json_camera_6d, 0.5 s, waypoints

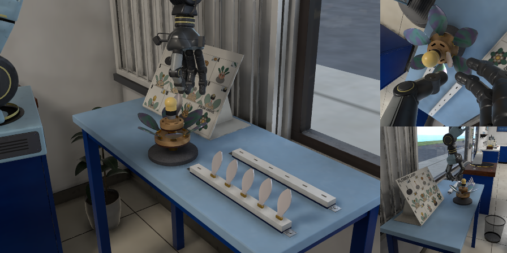R -23 -118 1343, -4 99 14, 45 -11 88, 14, tips 0 -4 172, 30 51 178, 0 33 178, -30 75 182. Base. Camera 640, -3 -92 -40
{"arm": {"position": [-0.023, -0.118, 1.343], "rotation": [-0.890, -0.097, 0.445, 0.454, -0.112, 0.884], "gripper": 0.014, "thumb": [0.000, -0.004, 0.172], "index": [0.030, 0.051, 0.178], "middle": [0.000, 0.033, 0.178], "ring": [-0.030, 0.075, 0.182]}, "base": [0.000, 0.000, 0.000]}

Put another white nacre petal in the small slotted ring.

{"arm": {"position": [0.067, -0.034, 1.240], "rotation": [-0.706, -0.205, 0.677, 0.701, -0.072, 0.710], "gripper": 0.014, "thumb": [0.000, -0.005, 0.171], "index": [0.030, 0.051, 0.179], "middle": [0.000, 0.032, 0.177], "ring": [-0.030, 0.065, 0.182]}, "base": [0.000, 0.000, 0.000]}
